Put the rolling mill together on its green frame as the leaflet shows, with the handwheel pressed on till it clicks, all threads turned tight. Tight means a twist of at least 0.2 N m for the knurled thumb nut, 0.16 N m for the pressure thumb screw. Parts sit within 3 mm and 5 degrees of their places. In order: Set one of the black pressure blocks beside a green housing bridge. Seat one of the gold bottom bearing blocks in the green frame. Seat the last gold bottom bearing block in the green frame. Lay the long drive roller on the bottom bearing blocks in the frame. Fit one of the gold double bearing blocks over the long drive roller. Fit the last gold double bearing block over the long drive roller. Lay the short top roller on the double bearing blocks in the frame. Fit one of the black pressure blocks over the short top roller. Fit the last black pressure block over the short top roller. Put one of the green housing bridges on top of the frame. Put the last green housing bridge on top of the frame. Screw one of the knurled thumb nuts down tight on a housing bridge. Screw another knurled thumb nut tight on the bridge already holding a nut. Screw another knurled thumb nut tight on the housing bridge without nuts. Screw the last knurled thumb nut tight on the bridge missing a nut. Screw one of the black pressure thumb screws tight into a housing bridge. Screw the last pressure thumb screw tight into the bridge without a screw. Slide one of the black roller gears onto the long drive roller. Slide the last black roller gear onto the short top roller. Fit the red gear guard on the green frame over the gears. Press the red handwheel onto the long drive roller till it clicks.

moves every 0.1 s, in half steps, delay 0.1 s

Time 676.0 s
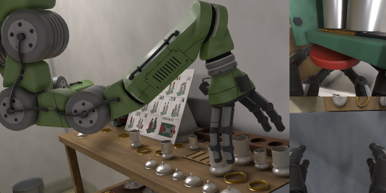C510 R545564431520598495585485551126t518426647i518574647m482574647r482426647e466538451 L464593701566565539556424532093t519551646i518442646m482494646r482505646e406538602

Lt500502500i500499500m500499499r500501499
Lt500505500i500496500m500494500r500506500
Lt500509500i500490500m500481500r500518500
L493490493t500512500i500487500m500471501r500529501
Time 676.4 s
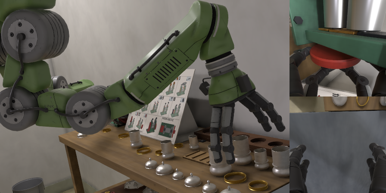C510 R545564431520598494585485551126t518426647i518574647m482574647r482426647e466538451 L464593701566565539556424533099t519555646i518439646m482491646r482508646e406538602

L482482488t500514500i500490500m500464500r500535500
L472472481t499511501m500465500r500535500
L465464476m500472500r500529500
L459458475
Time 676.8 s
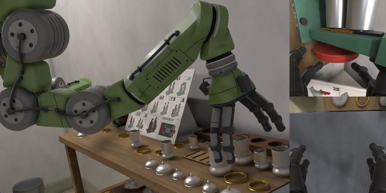C510 R545564431520598494585486551126t518426647i518574647m482574647r482426647e466538451 L461590699565565539555424533126t519571646i518426646m482454647r482544647e404539599

L459452475t500491500i500504500m500505499r500496499
L467448480t500481499i500509500
L476448486t500484499i500513500m500511499r500490499
L477456484t500490499i500512500m500511500r500490500
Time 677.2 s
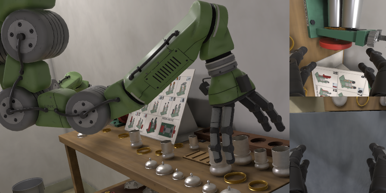C510 R545564431520598494585485551126t518426647i518574647m482574647r482426647e466538451 L453580694565565539555424533116t518563647i518431647m482447646r482553647e400539593

L469468481t500495500i500512500m500513500r500487500
L463482477t500496500i500512500m500513500r500488500
L461490476t500494500i500512500m500512500r500488500
L475496483t500492500i500512500m500512500r500488500
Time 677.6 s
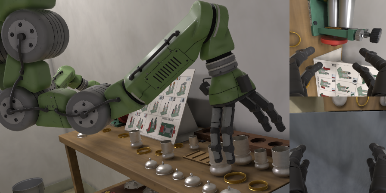C510 R545564431520598494585486551126t518426647i518574647m482574647r482426647e466538451 L447573690565565539555424533090t518552646i518446647m482460646r482540646e397538589

Lt500490500i500512500m500512500r500488500
L498500499t500490500i500512500m500510500r500490500
Lt500490500i500512500m500504500r500495500
Lt500488500i500512500m500503500r500496500
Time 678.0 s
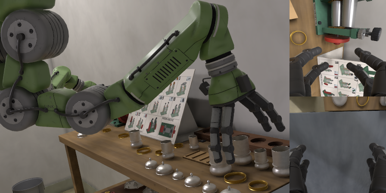C510 R545564431520598495585485551126t518426647i518574647m482574647r482426647e466538451 L444573688566565539555424533064t518541646i518461647m482474646r482527646e396538587

Lt500488500i500512500r500498500
Lt500489500i500505500
Lt500495500i500505500
Li500503499m500503499r500497499
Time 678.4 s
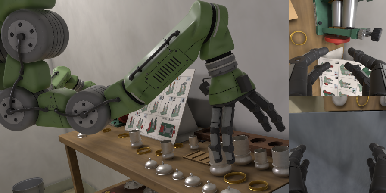C510 R545564431520598495585485551126t518426647i518574647m482574647r482426647e466538451 L443573688566565539555424533037t518526647i518474647m482477646r482523646e396538587

L498500499t500493498i500513497m500512497r500488497
Lt500498500i500502500m500501500r500498500
Lm500497501r500504501
Lt500508501i500490502m500488502r500513502
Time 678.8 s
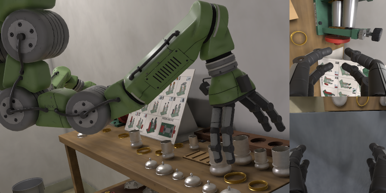C510 R545564431520598494585485551126t518426647i518574647m482574647r482426647e466538451 L443573689566565539556424533023t518520646i518482645m482483645r482516645e396538587

Lt500513501i500486501m500485501r500515501
Lt500517500i500483500m500482500r500517500
Lt500518500i500482500m500481500r500518500
Lt500514500i500485500m500485500r500516500
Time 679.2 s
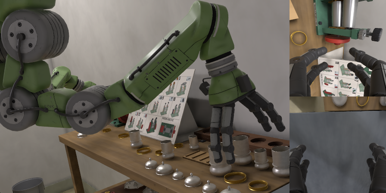C510 R545564431520598495585485551126t518426647i518574647m482574647r482426647e466538451 L443573689566565539556424533051t518534647i518467647m482467647r482532647e396538587

Li500490500r500510500
hold
Lm500498500
hold
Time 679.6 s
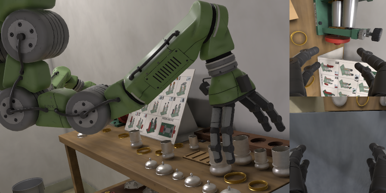C510 R545564431520598494585485551126t518426647i518574647m482574647r482426647e466538451 L443573689566565539556424533079t518547647i518453647m482453647r482547647e396538587

hold
hold
hold
hold
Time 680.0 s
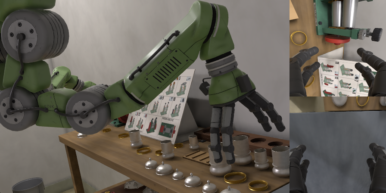C510 R545564431520598494585485551126t518426647i518574647m482574647r482426647e466538451 L443573689566565539556424533079t518548647i518452647m482452647r482548647e396538587

hold
hold
hold
hold
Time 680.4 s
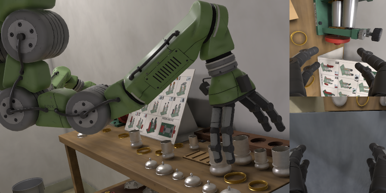C510 R545564431520598494585485551126t518426647i518574647m482574647r482426647e466538451 L443573689566565539556424533079t518548647i518452647m482452647r482548647e396538587

done
